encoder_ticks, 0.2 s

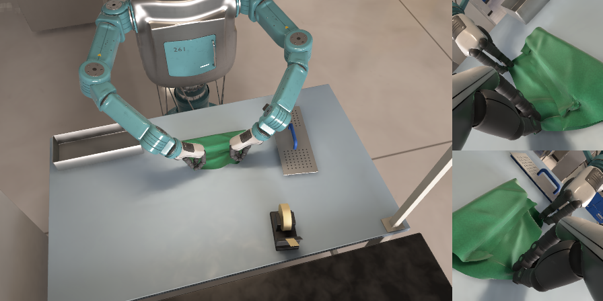R joints 103 23 -105 62 132 -57 -65, 606 -79 851, 1 1 -100, 1 100 1, 0, tips 15 39 125, 23 48 125, 4 47 125. L joints 100 23 -99 61 127 -60 -64, 605 80 848, 0 -1 -100, 0 100 -1, 0, tips 14 -40 125, 20 -51 126, 5 -48 125. Torso joints 209. Base. Camera 1312 -131 1935, -56 13 -82, 23 97 -1
3222,2306,857,2750,3547,1401,1303,0,15,39,125,23,48,125,4,47,125,3187,2309,922,2740,3489,1366,1316,0,14,-40,125,20,-51,126,5,-48,125,209,0,0,2048

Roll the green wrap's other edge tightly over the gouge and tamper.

3227,2317,855,2775,3542,1408,1317,0,16,56,119,20,39,121,5,43,123,3192,2318,921,2762,3485,1371,1330,0,17,-57,119,20,-40,121,4,-44,123,209,0,0,2048
